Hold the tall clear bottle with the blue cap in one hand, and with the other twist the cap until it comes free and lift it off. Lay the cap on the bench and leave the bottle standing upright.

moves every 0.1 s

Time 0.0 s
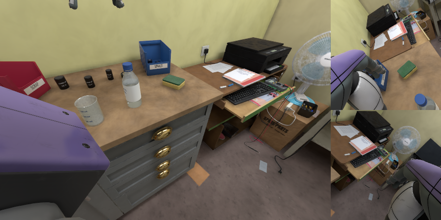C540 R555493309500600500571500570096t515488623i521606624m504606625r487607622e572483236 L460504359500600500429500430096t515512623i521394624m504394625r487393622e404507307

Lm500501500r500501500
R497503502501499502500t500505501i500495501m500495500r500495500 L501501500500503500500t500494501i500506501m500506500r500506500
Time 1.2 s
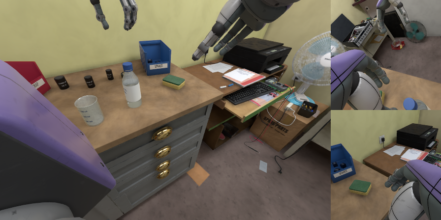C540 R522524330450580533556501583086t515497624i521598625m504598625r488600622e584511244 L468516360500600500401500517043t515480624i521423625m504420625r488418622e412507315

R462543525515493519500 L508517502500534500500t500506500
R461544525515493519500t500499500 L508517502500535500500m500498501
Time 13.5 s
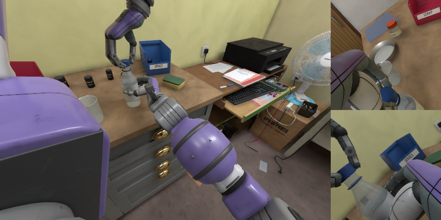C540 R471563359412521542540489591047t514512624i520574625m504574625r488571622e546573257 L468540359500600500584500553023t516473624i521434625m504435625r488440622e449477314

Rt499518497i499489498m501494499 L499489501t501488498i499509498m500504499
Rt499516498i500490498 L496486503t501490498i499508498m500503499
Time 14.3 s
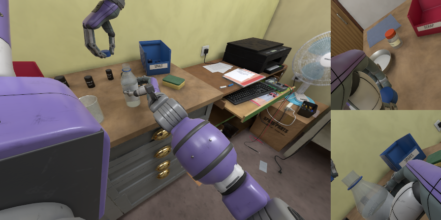C540 R471563359412521542540489591049t514510624i520575626m505574626r488571622e546573257 L448538371501600500576500565025t515474624i521434625m504435625r488440622e444482317

L463542522500486501500t501489497e497526520
L473551516501487501500i499508498e500525518
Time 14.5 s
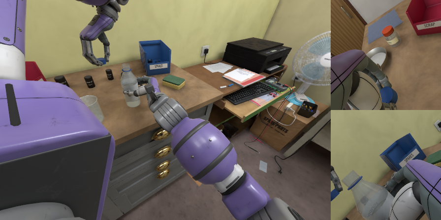C540 R471563359412521542540489591049t514510624i520575626m505574626r488571622e546573257 L441547375500600499569500572024t515474624i521434625m504435625r488440622e442488322

L482555511501489500500e499526517
L489556506501492500500e496526516
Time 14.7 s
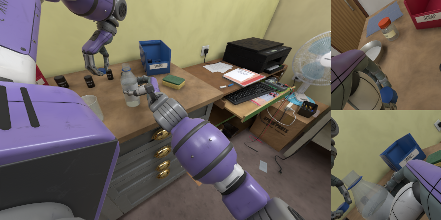C540 R471563359412521542540489591049t514510624i520575626m505574626r488571622e546573258 L437559377500600500564500577024t515474624i521434625m504435625r488440622e442493325

Rt500509499i500494499m500497499r500499500 L493552504501495500500e498522513
Rt500503500i500498500m500499500 L497545502500497500500e499520510
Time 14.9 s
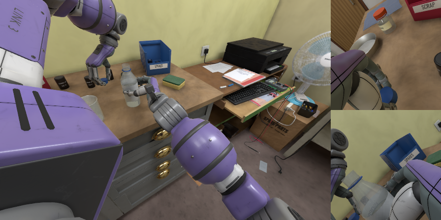C540 R471563359412521542540489591050t514510624i521575626m504574626r488571622e546573257 L436569378500600500561500579024t515474624i521434625m504435625r488440622e442498328

Rt500499500i500501500m500501500r500501500 L499535500500499500500
Rt500499500i500502500m500502500r500502500 L500526500
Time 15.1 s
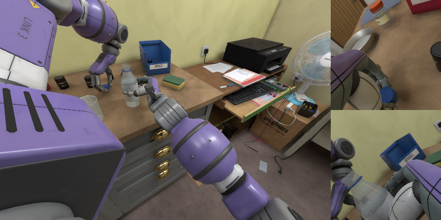C540 R471563359412521542540489591052t514508624i521576626m504575626r488572622e546573257 L436576378500600500561500579024t515474624i521434625m504435625r488440622e442502330

Rt499499500i500502500m500502500r500503500 L501517500t501493499i500506499m500502500
Rt499498500i500502500m500502500r500503500 L500511500
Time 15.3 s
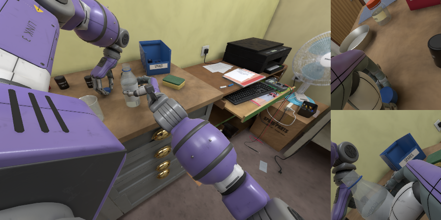C540 R471563359412521542540489591054t514508624i521578626m504577626r488574622e546573257 L436579378500600500561500579025t515474624i521434625m504435626r488440622e442503330

Rt500495500i500508500m500507500r500508500 L500507500
Rt501491500i500515499m500514499r500515500 L500506500
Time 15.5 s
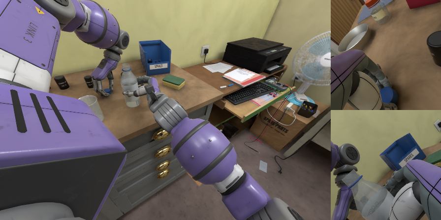C540 R471563359412521542540489591061t514505624i521582626m504581626r488578622e546573257 L436581378500600500561500579025t515475624i521434626m504435626r488440622e442504331

Rt501487500i500517499m500517499r500521499 L500505500
Rt501489500i500514500m500515500r500518499
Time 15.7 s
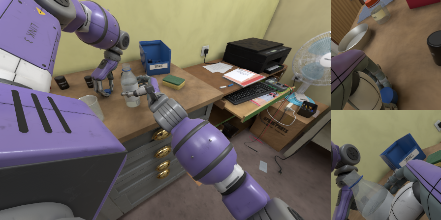C540 R471563359412521542540489591082t515496625i521594625m504592625r488592622e546573258 L436581378500600500561500579025t515475624i521435625m504435625r488440622e442504331

Rt500495500i500507500m500509500 Lt500490498m501502499
Rt500501500 Lt501489497i499507498m501503499
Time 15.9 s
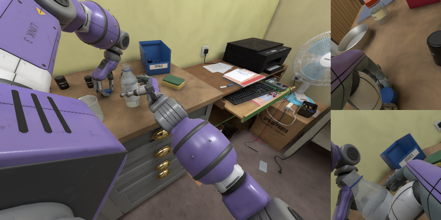C540 R471563359412521542540489591090t515493624i521599626m504598626r488598621e546573258 L436581378500600500561500579025t515475624i521435625m504435625r488440622e442504331

Rt500502500 Lt501488497
hold
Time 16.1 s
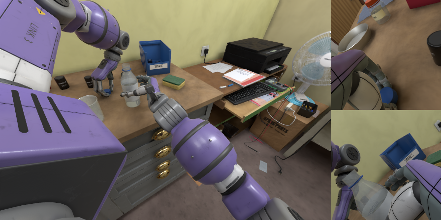C540 R471563359412521542540489591088t515495624i521599625m504599626r488599621e546573258 L436581378500600500561500579024t515474624i521435625m504435625r488440622e442504331

hold
hold
R500501501
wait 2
Rt500499500i500501500m500501500r500501500 Lt501489497
R502500500t500498500i500502500m500502500r500502500 L500502500t500495499i500503499m500501499
R505499498 L500501500t500501500i500499500m500499500
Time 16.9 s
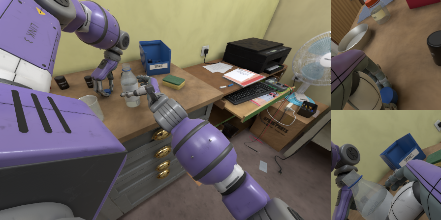C540 R471563359412521542540489591091t515494624i521600625m504599626r488600621e546573258 L436581378500600500561500579024t515475624i521435625m504435625r488440622e442504331

R510499496 L501500500r500499500
R514498494 Lt500502500i500498500m500498500r500498500
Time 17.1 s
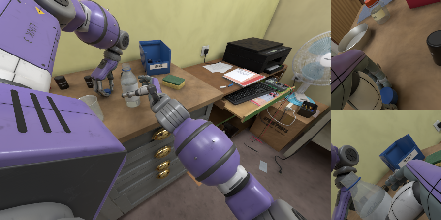C540 R473563358412521542540489591092t515493624i521601625m504600626r488601621e548574257 L436581378500600500561500579027t515476624i521434625m504434625r488440622e442504331

R518497492 L500498500t500502500i500497500m500498500r500497500
R521496490 L500496500t500503500i500496500m500496500r500496500
